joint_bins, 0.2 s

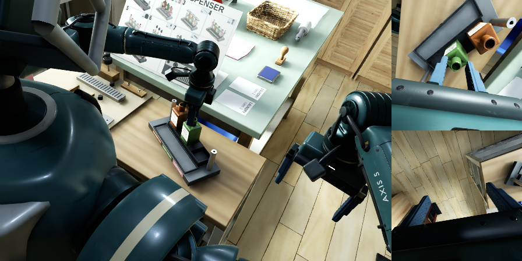R joints 109 76 -86 118 -75 107 -136, 358 -342 1079, 0 0 -100, 1 100 0, 110. L joints 84 13 -85 75 83 -92 -11, 516 28 931, 0 1 -100, 96 30 1, 36. Torso joints 389. Base. Camera -88 -310 1536, 64 34 -69, 59 -79 16

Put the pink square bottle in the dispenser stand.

128 128 128 128 128 129 128 255 134 146 127 148 135 125 142 105 127 128 128 128
